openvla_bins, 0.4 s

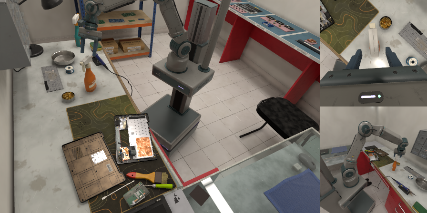R -393 -296 1096, -23 92 33, -96 -27 9, 59. Base. Camera 1615, 12 -70 -71

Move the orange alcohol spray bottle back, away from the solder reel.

147 80 134 129 129 128 199 128 128 128
